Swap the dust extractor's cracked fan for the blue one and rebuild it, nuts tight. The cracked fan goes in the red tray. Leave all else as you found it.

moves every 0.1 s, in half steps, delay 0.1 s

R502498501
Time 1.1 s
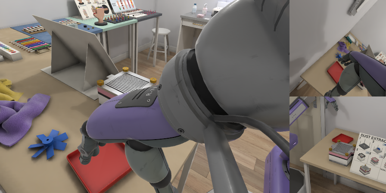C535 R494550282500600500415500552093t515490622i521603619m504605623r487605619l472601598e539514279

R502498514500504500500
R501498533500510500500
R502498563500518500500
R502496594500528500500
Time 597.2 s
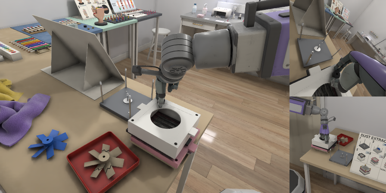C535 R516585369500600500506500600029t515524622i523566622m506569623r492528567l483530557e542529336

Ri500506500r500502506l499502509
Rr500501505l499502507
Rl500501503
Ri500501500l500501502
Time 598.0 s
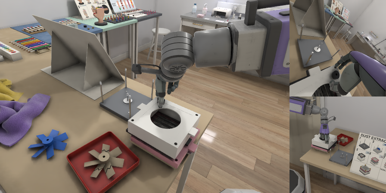C535 R516583369500600500505500600045t515517622i523577623m506577623r492531578l482532570e542527336

R431466479500476500500
R406474473501466502500
R390486469501460502500
R386500467498458501500
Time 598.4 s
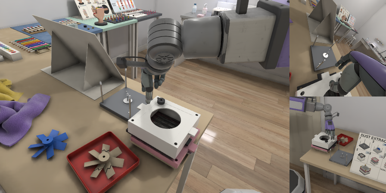C535 R502577365501600500489500599045t515518622i523577623m506577623r492531578l482532571e533522334

R386512467498458501500
R387522468499458503500
R388530466499458503500
R389536467499460503500
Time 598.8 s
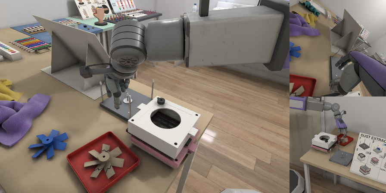C535 R477579358501600500460500592045t515518622i523577623m506577623r492531578l482532571e516524331

R389536467499460503500
R389534467499460503500
R391534468499460503500
R391536468499460503500
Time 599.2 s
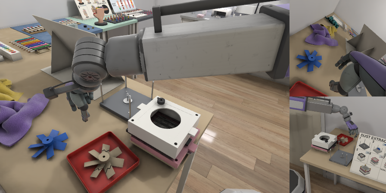C535 R450587350501600500432500574045t515518622i523577623m506577623r492531578l482532571e494533329

R408536472499466503500
R434532480499474503500
R460524489499484503500
R484516496
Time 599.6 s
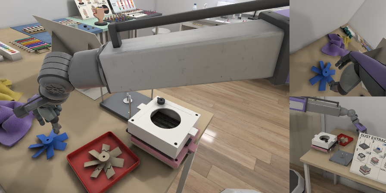C535 R432595344501600501418500557045t515518622i523577623m506577623r492531578l482532571e481539329

R500510500498498501500
hold
hold
hold
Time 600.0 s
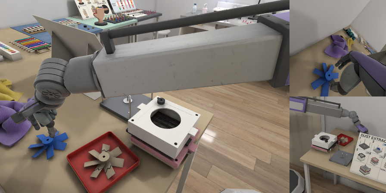C535 R431597344501600500417501555045t515518622i523577623m506577623r492531578l482532571e481541330

hold
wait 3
R501508497
R499520494
R499534494
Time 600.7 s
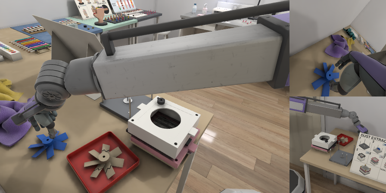C535 R431598343501600500417500555045t515518622i523577623m506577623r492531578l482532571e481542330

R498540497
R500532500
R503520501
R503506501
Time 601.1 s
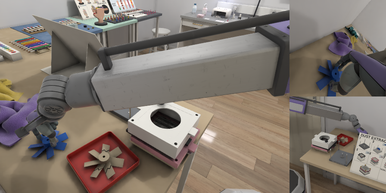C535 R430606343501600500417500555045t515518622i523577623m506577623r492531578l482532571e480549329

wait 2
Rt500503500i500497500m500497500
Rt500505500i500496500m500496500
Rm500496500
Rt500504500i500496500m500496500
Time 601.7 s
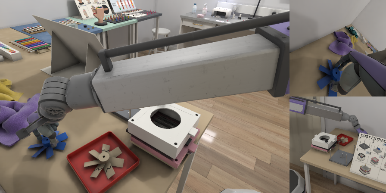C535 R430607343500600500417500555041t515519622i523576623m506574623r492531578l482532571e480549329

Rt500504500m500496500
Rt500504500i500497500m500496500
Rt500505500i500496500m500496500
Rt501505500m500496500
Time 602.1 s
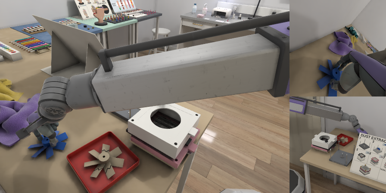C535 R430607343500600500417500555034t514522622i523573623m506570623r492531578l482532571e480549329

Rt501505500i500496500m500496500
Rt501506500i500496500m500501500
Rt500506500i500496500
Rt500501499i500495500
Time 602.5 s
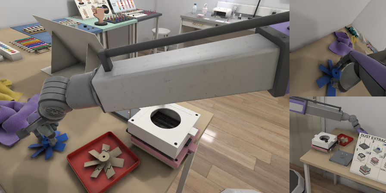C535 R430606343500600500417500555028t515526623i523570623m506567623r492531578l482532571e480549329

Ri500495500
Ri500495500
Ri500493499
Rt501508498i500495499m500497499r500500498l500500499
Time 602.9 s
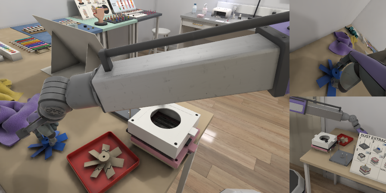C535 R430606343500600500417500555027t514526622i524567623m506569623r492531578l482532571e480549329

Rt502516496i499492498m500493498r500499496l501499497
Rt503523492i498490497m500490496l502499496
R503498501t503521493i498489497r500499496l502499496
R503492501i498488497m499491497r500499496l502500496
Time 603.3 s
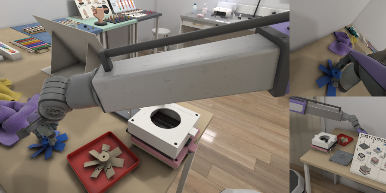C535 R430606343500600500417500555023t514528621i524565623m506566622r492530576l482531568e480549329

R504484502i498487497m499494498r500499496l501499496
R509476506r500499496l501499496
R520464518500504500500t502513496i499490497m500498499r500499496l501499496
R534446533500506500500r500499496
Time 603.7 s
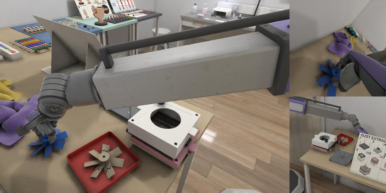C535 R431604343501600500417500555021t514529621i524565623m506564621r492529572l484530563e480547329

R550434547500508500500i499490498r500499496l500500498
R563428557500510500500r500499496l500501498
R570426565500512500500t503515495i498489498m500496499r500500496
R570426565500512500500t503517495i498487497m500494499l500501499
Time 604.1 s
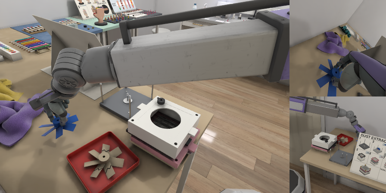C535 R440592352500600500420500560021t514529621i524566623m506565621r492528568l484530559e489536336

R570430565500512500500t503519493i498486496m500494498l500501499
R571436567500512500500m500494498r499500497
R576450571502512499500t503520493i497485497m500493498
R579466576502514499500r500501498
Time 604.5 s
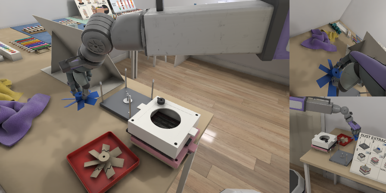C535 R455577366500600499426500567020t514529621i525565623m506564622r492528565l483531557e503523346

R583482578500514500500
R587492581500514500500
R586500579502514499500
R580508573502514499500t504522492
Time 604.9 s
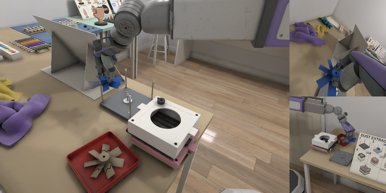C535 R473572383499600500433500574020t514529622i524564623m506563622r492529564l483531556e518519357

R564524559499512498500
R544544541
R522554521502504499500
R510552508
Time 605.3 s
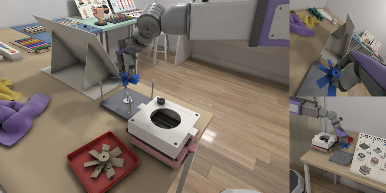C535 R486578395500600499439501579020t514529622i524564623m506563622r492529564l483531556e529524366

R503544501
R502534499t505519494i498488497m500496498
R502524499t504515495i499490498m500497499
R503516501
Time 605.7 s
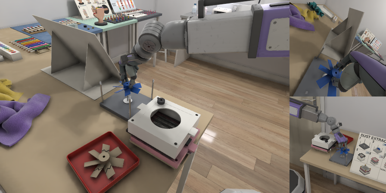C535 R487588396500600500440500580020t514529622i524564623m506563622r492529564l483531556e529532366

R501506502t503516495m500498499
hold
hold
R503498501
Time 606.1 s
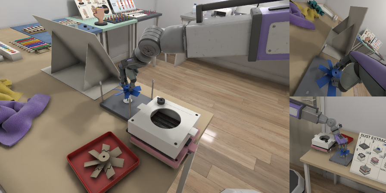C535 R487590396500600500440500580021t514528622i525564623m506564622r492529564l483531556e529534366

hold
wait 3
R503502501
R505504501
R505504501
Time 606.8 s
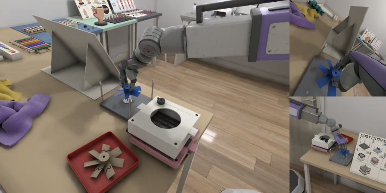C535 R487591396500600500440500580021t514528622i525564623m506564622r492529564l483531556e529535367

R504504502
R503502501
hold
Rt505516495
hold
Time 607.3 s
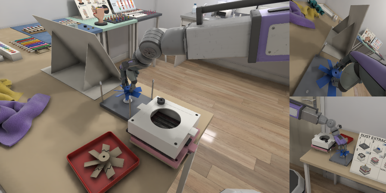C535 R488592397500600500440500580021t514528622i525564623m506564622r492529564l483531556e530535367

hold
R501500502
R501502502
R503506501t503518494i497489497
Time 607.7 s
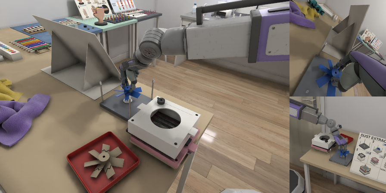C535 R487592397500600500440500580021t515528622i525564623m506564622r492529564l483531556e529536367

R503508501m500497499
R502506499i497487497
R502502499
R503500501
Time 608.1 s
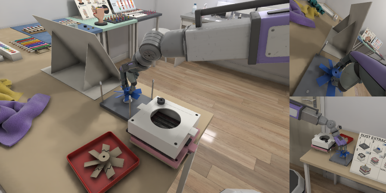C535 R487594397500600500440500580021t516529622i523566623m506564622r492529564l483531556e529537367

hold
hold
R500498500
hold
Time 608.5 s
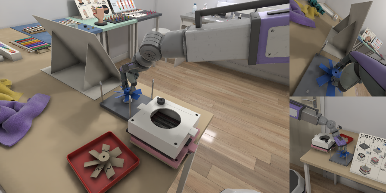C535 R488594397500600500440500580021t516529622i523566623m506564622r492529564l483531556e529537367

hold
hold
Rt501517494i499487497
R501502502
R501506502
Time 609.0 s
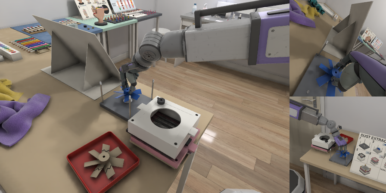C535 R487594397500600500440500580021t515529622i524565623m506564622r492529564l483531556e529538367

R501510502
R500510500
R500508500t504515495i498489497
hold
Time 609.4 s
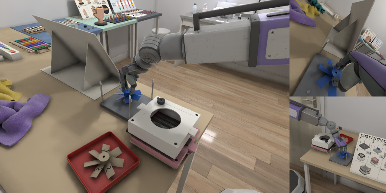C535 R487596397500600500440500580021t513529622i525565623m506564622r492529564l483531556e529539367

hold
Rt504518494i498488497
Rt504520493i497487497m500495499
Rt504522492i497486497m499494498
